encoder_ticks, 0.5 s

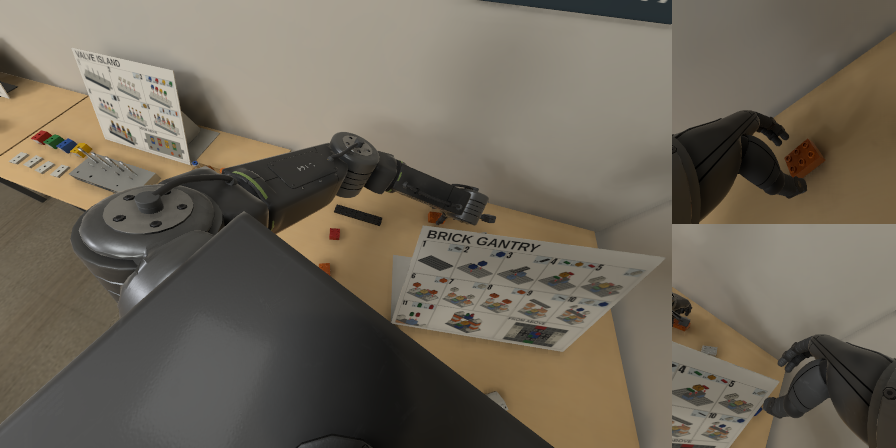R joints 101 75 -89 114 79 -68 32, 512 -310 1126, 0 0 -100, 98 18 0, 44, tips 13 11 104, 20 67 105, 6 67 105, -8 34 55, -18 33 50. L joints 67 4 -99 63 36 -76 104, 591 9 821, -1 0 -100, -87 -49 1, 54, tips 12 -6 105, 20 -72 105, 5 -72 105, -8 -34 55, -18 -33 50. Torso joints 770. Base. Camera 106 38 1421, 38 29 -88, 61 -79 0
3199,2899,1037,3344,2943,1278,2408,44,13,11,104,20,67,105,6,67,105,-8,34,55,-18,33,50,2811,2096,916,2762,2455,1186,3231,54,12,-6,105,20,-72,105,5,-72,105,-8,-34,55,-18,-33,50,770,0,0,2048

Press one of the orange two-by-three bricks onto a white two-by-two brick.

3199,2899,1037,3344,2943,1278,2408,44,13,11,104,20,68,105,6,67,105,-8,34,55,-18,33,49,2790,2079,911,2720,2441,1212,3231,42,12,-12,105,20,-65,106,5,-65,105,-8,-34,55,-18,-33,49,770,0,0,2048
